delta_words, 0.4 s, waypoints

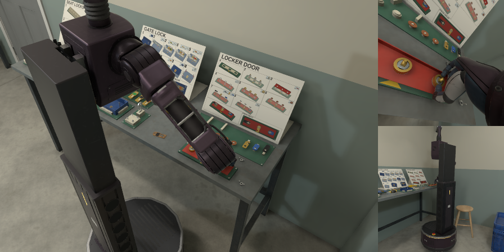R 147 980 802, -1 100 0, 78 1 63, 14, tips 14 22 90, 14 57 92, 6 38 53, -9 35 47, -18 35 43. Base. Camera 1803, 0 68 73, 100 0 0

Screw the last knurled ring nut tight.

R left 1 up 2 away 2 ccw 17 open 1t500499500i500501500m500500500r500500500l500500500 B500500500
